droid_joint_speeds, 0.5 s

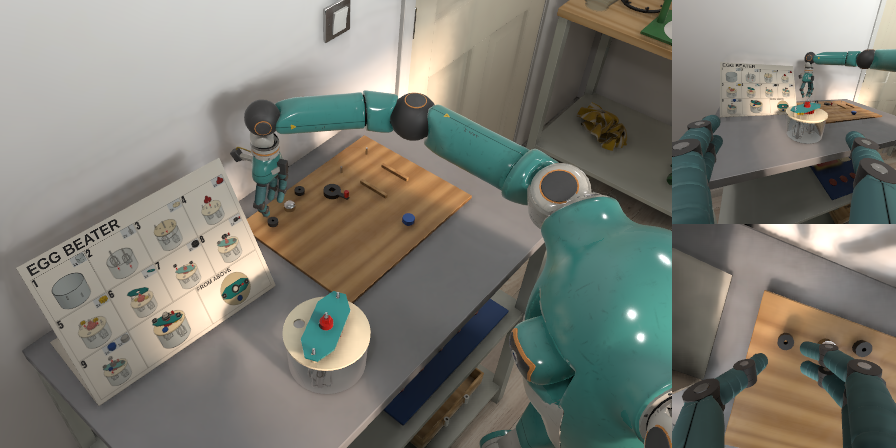R joints 89 74 -69 53 -84 90 -63, 566 -517 82, 0 0 -100, -47 -88 0, 34, tips 0 -26 145, 12 25 147, -12 25 147. L joints 24 41 18 117 -69 66 -135, 453 196 197, 36 -93 -7, -93 -37 0, 126, tips 0 75 145, 12 -74 147, -12 -74 147. Torso joints 448. Base. Camera 574 609 1170, -9 -69 -72, -99 14 0

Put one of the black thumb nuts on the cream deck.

[-0.13, -0.04, 0.00, 0.00, 0.00, -0.14, 0.00, 0.73, 0.000, 0.000, 0.000, 0.000, 0.000, 0.000, 0.000, 0.000, 0.000, 0.00, 0.00, 0.00, 0.00, 0.00, 0.00, 0.00, 0.00, 0.000, 0.000, 0.000, 0.000, 0.000, 0.000, 0.000, 0.000, 0.000, 0.000, 0.000, 0.000, 0.000]
